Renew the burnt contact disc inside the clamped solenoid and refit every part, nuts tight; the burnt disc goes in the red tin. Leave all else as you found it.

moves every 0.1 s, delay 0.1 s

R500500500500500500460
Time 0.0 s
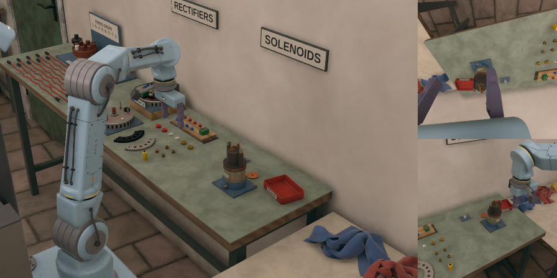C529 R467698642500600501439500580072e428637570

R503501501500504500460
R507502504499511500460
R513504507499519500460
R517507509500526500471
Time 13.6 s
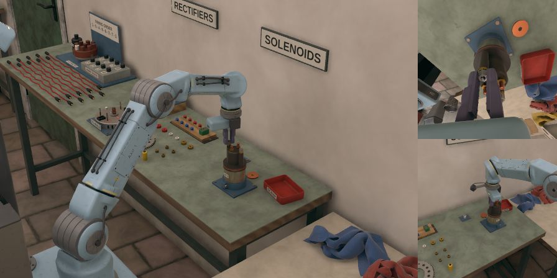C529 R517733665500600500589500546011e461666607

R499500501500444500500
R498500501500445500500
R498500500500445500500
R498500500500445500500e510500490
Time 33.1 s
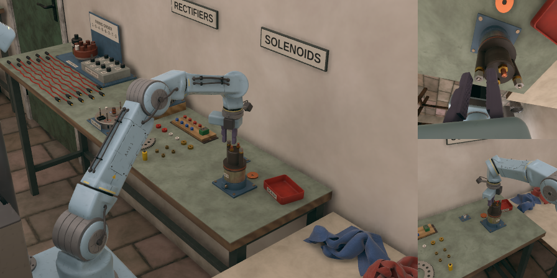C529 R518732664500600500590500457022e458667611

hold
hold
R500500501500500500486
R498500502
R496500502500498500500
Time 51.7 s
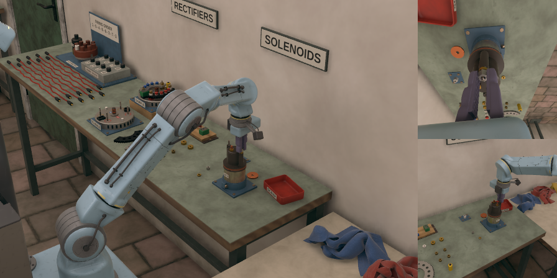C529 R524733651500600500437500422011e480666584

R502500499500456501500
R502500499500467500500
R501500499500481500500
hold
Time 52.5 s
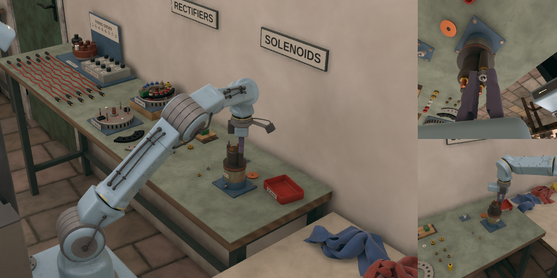C529 R525733650500600500493500400013e483668582

R497500498500526500500
R496500501500538500500e495497503
R496500502500546500500e494497504
R496500503500551500500e492496507
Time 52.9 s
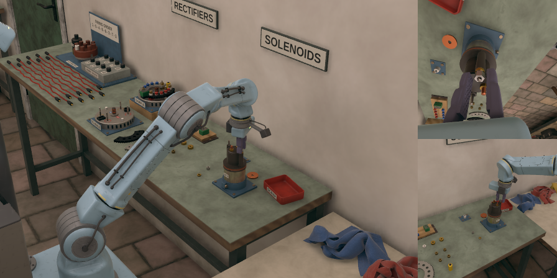C529 R524733650500600500451500413022e481666582

R496500504500552500500e491495509
R497500504500552500500e491496509
R499500505500553500500e492498510
R499500505499554500500e492499511
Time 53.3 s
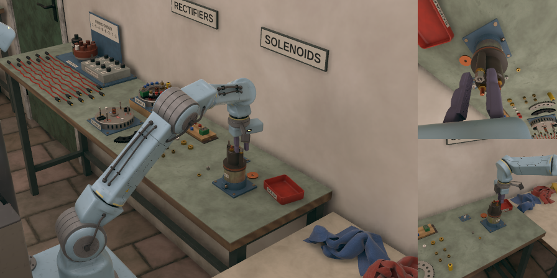C529 R522733651500600501404500472022e478664585

R500500505499552500500e492499511
R501500505500552499500e493499511
R502500505500553499500
R503500504500555500500
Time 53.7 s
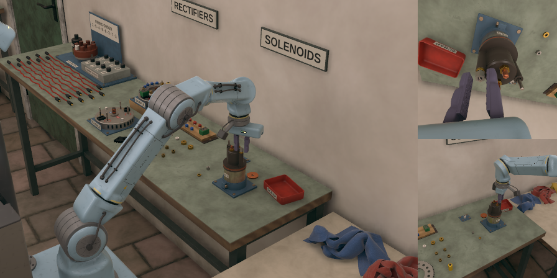C529 R523733653500600500413500549022e474664590

R504500503500556500500
R504500503500555500500
R505499502500554500500
R505500501500555500500
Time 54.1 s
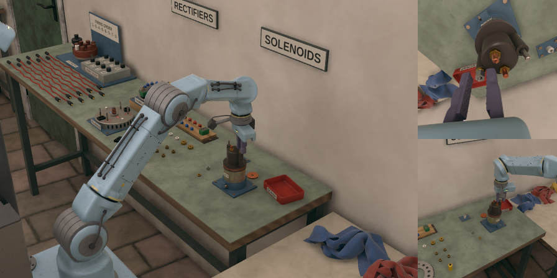C529 R524733655500600501478499597022e471664595

R505500499499555500500
R505500498499555500500
R504501498500554500500e496501506
R504501497500555500500e496501504
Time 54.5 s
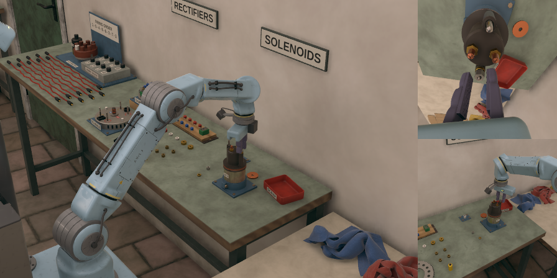C529 R526733655500600500556500583022e469665599

R503500495500555500500
R502500495500555499500
R501499495500556499500
R500500495500555500500
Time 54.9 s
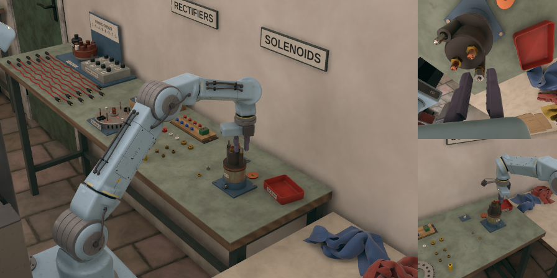C529 R528733653500600500599500514022e466665602

R500500495500550500500
R499500496500540500500
R499500498500527500500
R499500499500512500500
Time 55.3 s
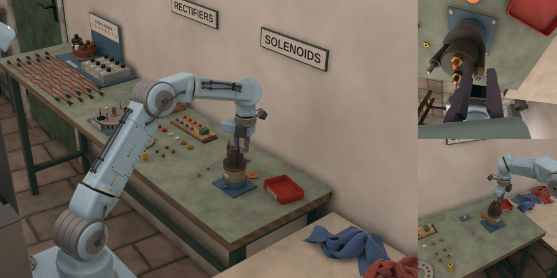C529 R527733651500600500586500449022e462665605

hold
R500500500
hold
R499500501500500500487
R497500502
R497500503500494500500
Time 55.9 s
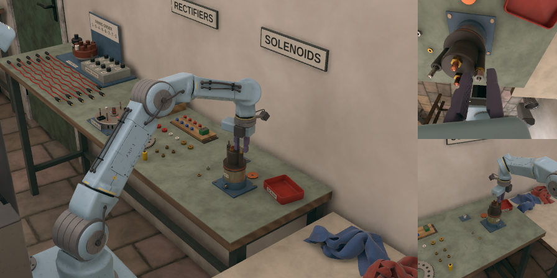C529 R527733651500600500583500444022e461665606

R498500502500483500500
R501500501500469500495
R501500502500455500500
R501500502500447500500
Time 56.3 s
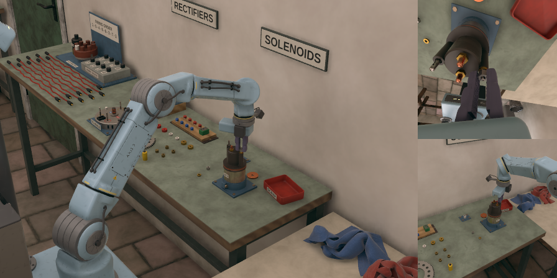C529 R526733652500600500594500466012e462664605

R500500502500446500500
R500500502500445500500
R499500502500444500500
R499500501500445500500e511500489
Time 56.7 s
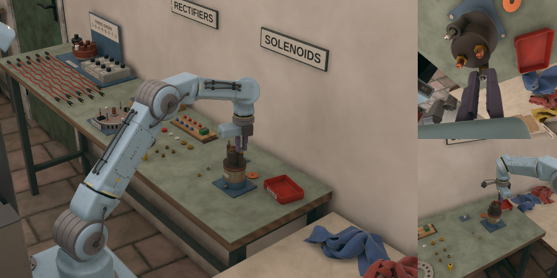C529 R526733653500600500590500545011e465664601

R499500501500445500500
R498500501500446501500
R498500500500445500500
R498500500500444500500
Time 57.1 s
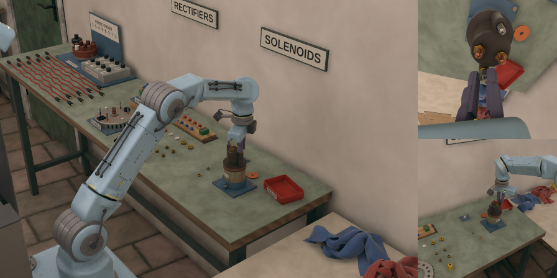C529 R525733654500600500529500596011e469664597

R498500499500444500500
R498500499500444500500
R499500498500444500500
R499500498500444500500
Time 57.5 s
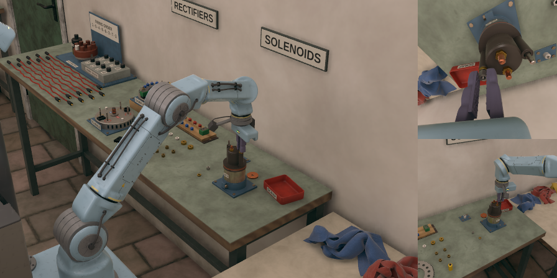C529 R524733653500600500449500586011e472664593

R500500498500446500500
R500500498500446500500e510502489
R500500497500446500500
R501500497500447500500
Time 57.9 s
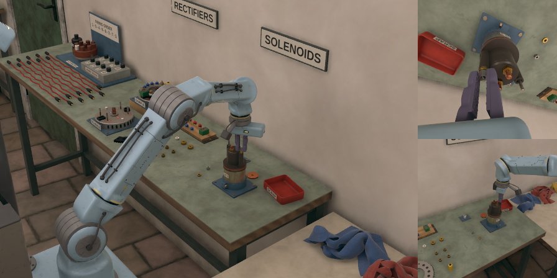C529 R523733652500600500402500521011e476664589

R501500497500447501500
R502500498500448501500
R502500498500448500500
R502500498500449500500
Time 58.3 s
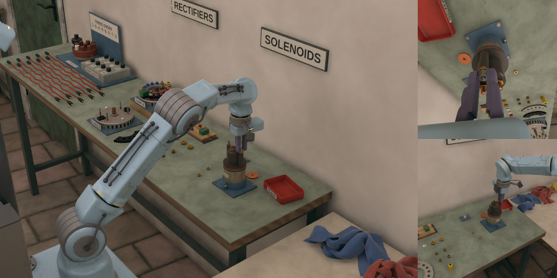C529 R524733651500600500417500445011e479666585

R502500499500450501500
R502500499500457501500e510507493
R502500499500466500500
R501500499500480500500
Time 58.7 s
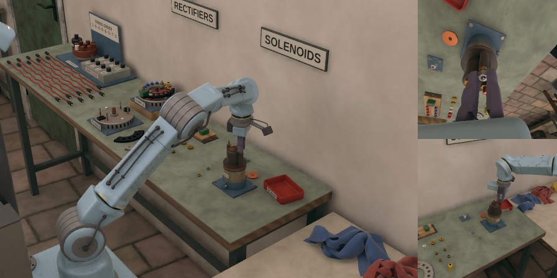C529 R525733651500600500475500403011e482668582

R501500500500492500500
hold
hold
R500500498500501500511
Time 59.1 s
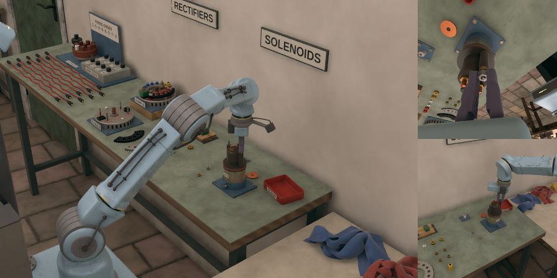C529 R525733651500600500493500400011e483668582

R500500496500503500500
R498500496500513500500
R497500499500525500500
R496500501500537500500
